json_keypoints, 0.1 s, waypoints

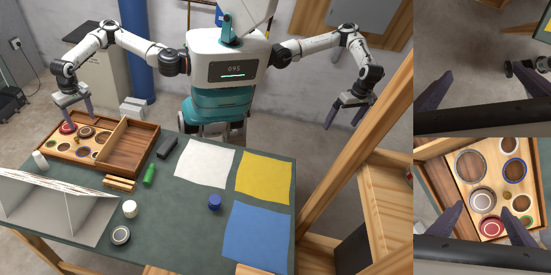R 91 -628 94, 0 0 -100, 59 -81 0, 83. L 341 452 152, 0 0 -100, 0 -100 0, 128. Base. Camera 996 -343 898, -66 20 -73, 22 97 7
{"right": {"points": [91.1, -627.9, 214.1, 60.5, -586.6, 94.2, 120.6, -669.7, 94.1]}, "left": {"points": [340.5, 452.1, 271.9, 340.8, 378.2, 151.9, 340.5, 526.2, 152.0]}, "base": [0.0, 0.0, 0.000]}

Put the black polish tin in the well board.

{"right": {"points": [91.9, -627.0, 216.6, 61.4, -585.5, 96.8, 121.4, -668.6, 96.5]}, "left": {"points": [341.3, 452.0, 271.7, 341.5, 378.1, 151.7, 341.2, 526.1, 151.7]}}
